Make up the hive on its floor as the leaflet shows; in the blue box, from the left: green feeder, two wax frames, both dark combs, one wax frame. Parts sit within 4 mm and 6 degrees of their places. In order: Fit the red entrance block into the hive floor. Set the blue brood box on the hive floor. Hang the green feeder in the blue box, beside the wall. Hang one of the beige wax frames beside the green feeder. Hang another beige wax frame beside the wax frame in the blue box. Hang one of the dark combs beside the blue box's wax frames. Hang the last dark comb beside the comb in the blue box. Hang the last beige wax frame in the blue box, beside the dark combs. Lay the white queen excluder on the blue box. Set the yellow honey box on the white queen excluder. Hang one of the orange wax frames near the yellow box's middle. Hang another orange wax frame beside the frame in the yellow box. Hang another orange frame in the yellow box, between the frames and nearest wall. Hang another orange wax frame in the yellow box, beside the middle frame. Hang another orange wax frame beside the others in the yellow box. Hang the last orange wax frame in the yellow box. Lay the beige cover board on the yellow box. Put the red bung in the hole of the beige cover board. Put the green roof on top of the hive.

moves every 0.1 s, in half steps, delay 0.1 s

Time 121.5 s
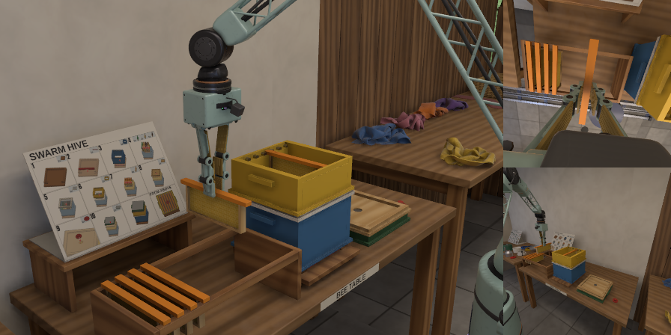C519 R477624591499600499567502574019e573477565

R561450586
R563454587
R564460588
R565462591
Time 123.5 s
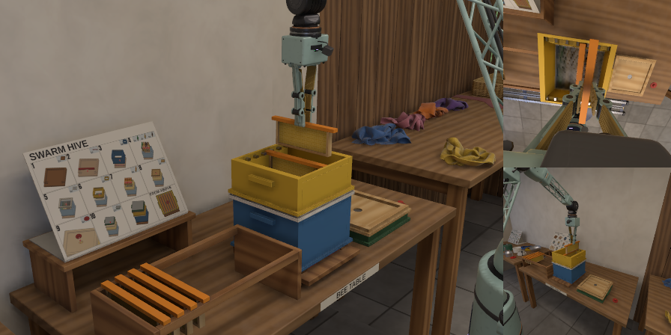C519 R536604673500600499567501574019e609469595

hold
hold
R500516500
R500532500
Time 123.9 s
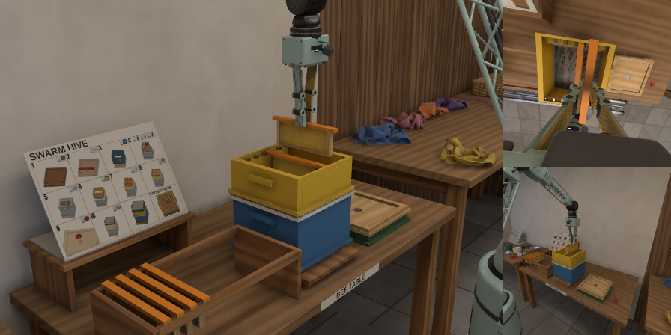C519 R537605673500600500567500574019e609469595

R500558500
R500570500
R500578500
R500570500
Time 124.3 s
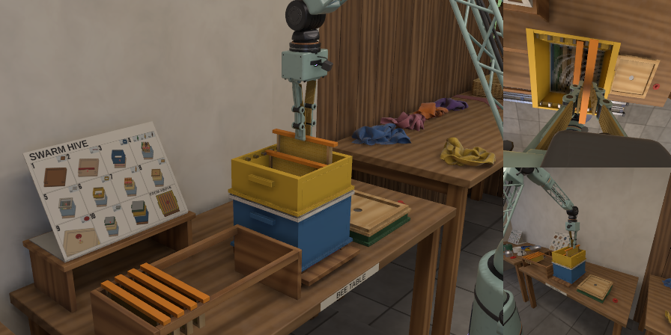C519 R537615673501600499567500574019e605471599

R501558498
R500546500
R500530500
R500522500
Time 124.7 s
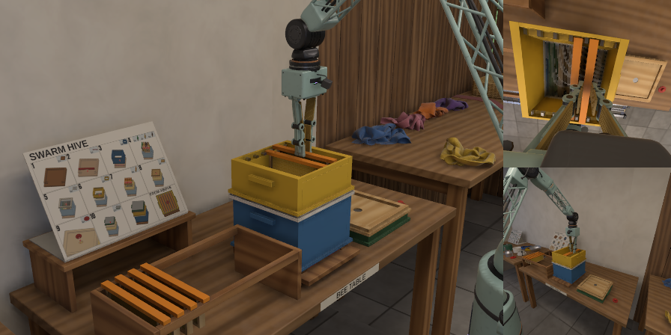C519 R537629673500600499567500574019e601474603

R500512500
hold
hold
R500504500500500500510
R500504500500500500506
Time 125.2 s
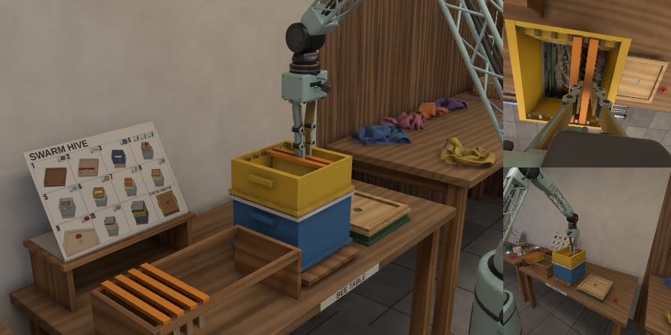C519 R537630673500600500567500574019e601475604

hold
hold
R500492500
R500476500
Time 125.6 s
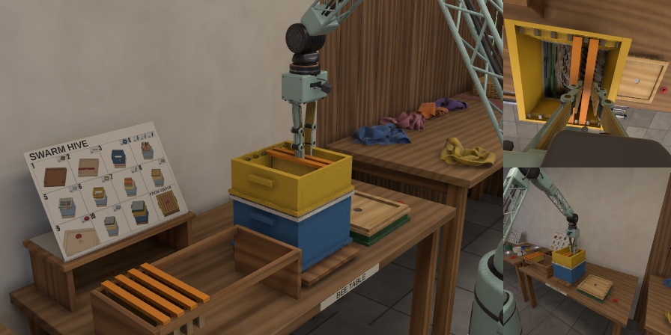C519 R537631673500600500567500574025e600475604

R489458487
R470452462
R451458438
R437468422
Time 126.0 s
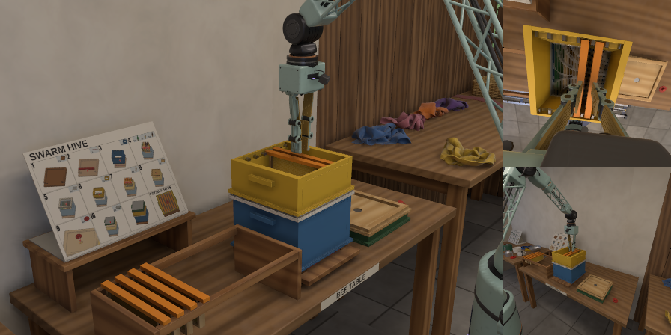C519 R533623668500600500567500574025e602473600

R431482416
R426494414
R426502414
R424508417
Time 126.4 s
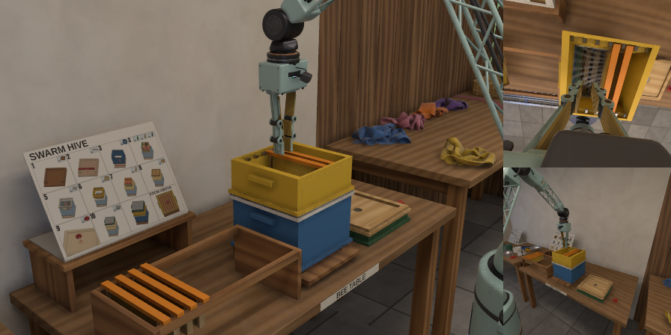C519 R520619653501600501568499574025e598471590

R424512417
R424514417
R425516415
R427518416
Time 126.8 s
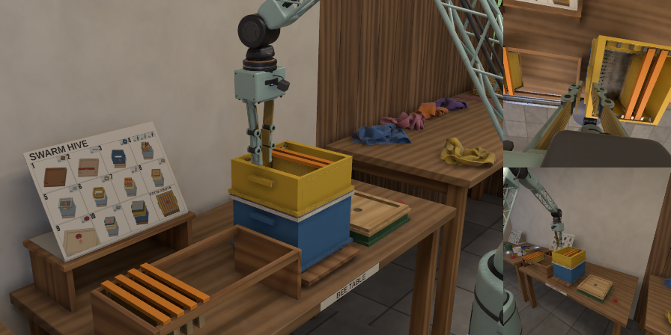C519 R503621634501600501567498574025e589473584

R427518416
R426520418
R427522416
R429526415
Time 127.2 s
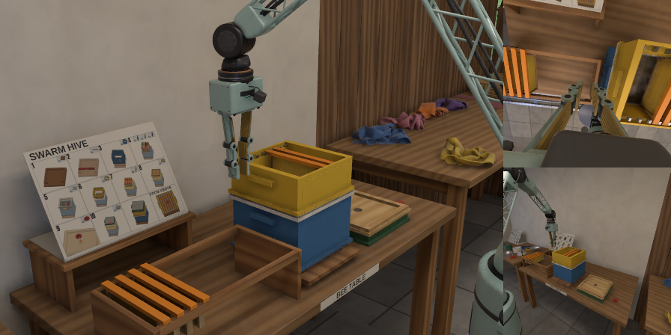C519 R488625617502600501567498574025e579476578

R429528415
R429530415
R432532415
R434536415
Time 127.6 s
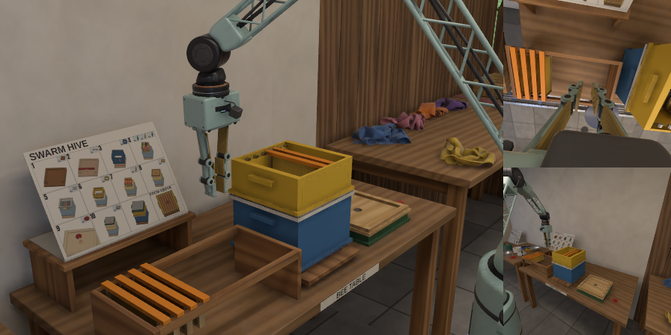C519 R473630599502600501567498574025e568481571

R436540415
R439544414
R445552415
R449558417
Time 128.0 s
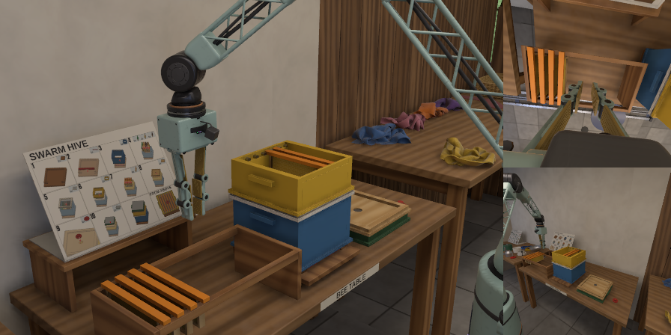C519 R461639581502600501567498574025e557488564

R456566420
R463572424
R474572434
R485568447
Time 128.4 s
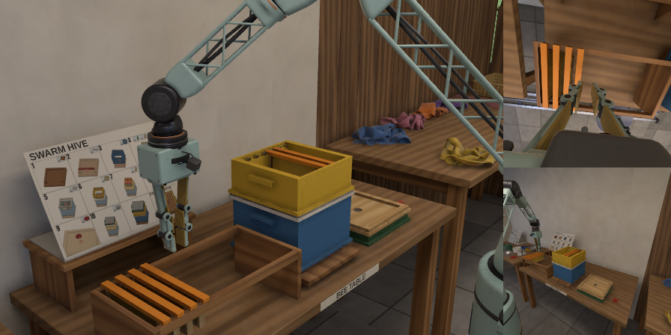C519 R452652565502600501567498574025e546496556

R496554464
R500538479
R501522489
hold
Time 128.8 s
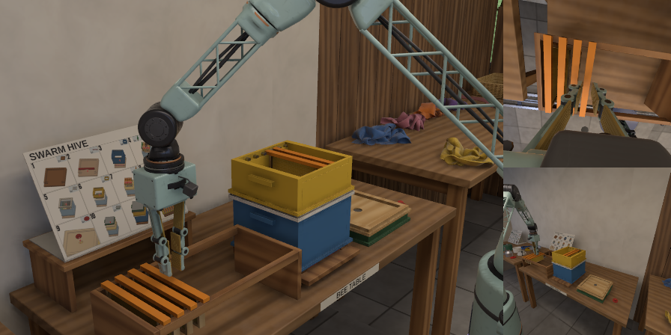C519 R451662558501600500567499574025e541501552

hold
hold
hold
hold
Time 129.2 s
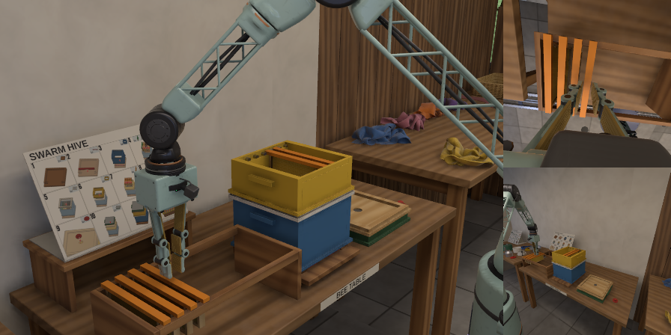C519 R451663558500600500567500574025e540501552

R500514500
R500528500
R500534500
R500524500
R500512500
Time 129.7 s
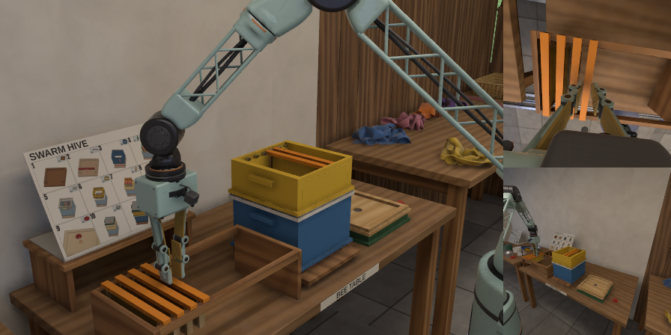C519 R451667558501600500567500574025e538504552

hold
hold
R500498500500500500475
hold
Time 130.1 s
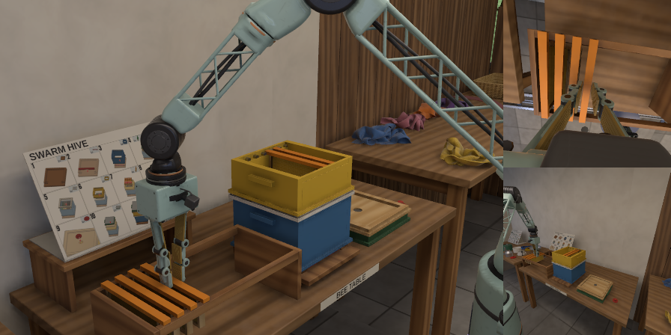C519 R451669558500600500567500574025e538504552

hold
hold
hold
hold
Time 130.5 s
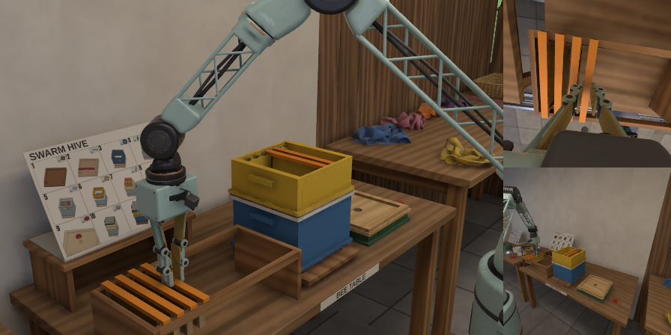C519 R451669558500600500567500574019e538504552

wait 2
R500482500
R500460500
R500426500
R501408503
R512398515
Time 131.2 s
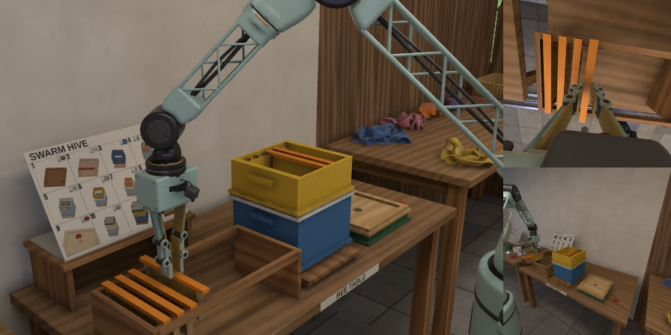C519 R451661558500600500567500574019e541500552

R524404533
R539418554
R553430571
R562438580
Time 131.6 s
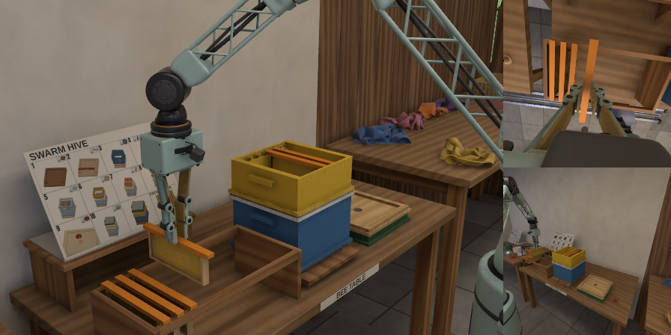C519 R456641564499600500567501574019e553490554

R562438580
R561442582
R562444584
R564446585
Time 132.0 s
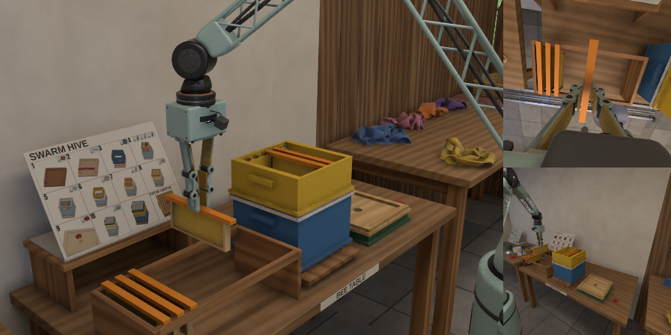C519 R468628580499600499567502574019e567481562

R565448586
R565450586
R565454586
R566456589
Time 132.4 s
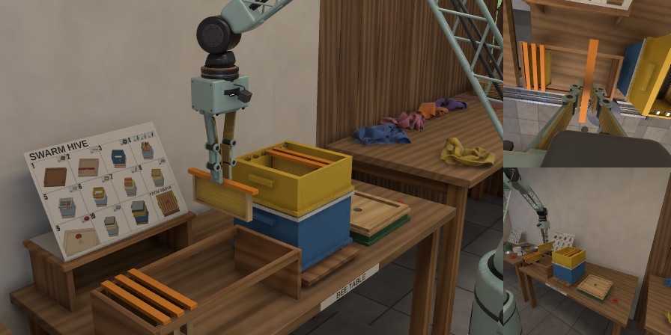C519 R481617598499600499567502574019e580474568

R565460591
R568464590
R568466590
R569468593
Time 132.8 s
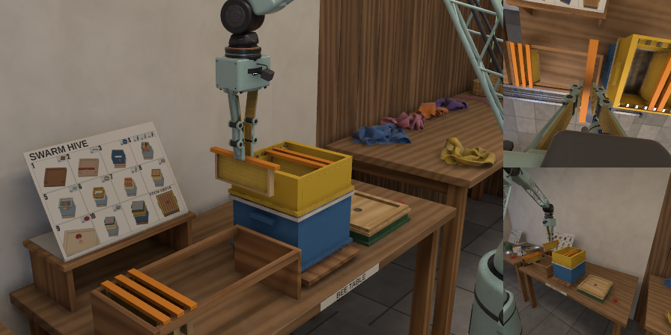C519 R493610614499600498567502574019e591470574

R570474595
R570478595
R570482595
R571486594
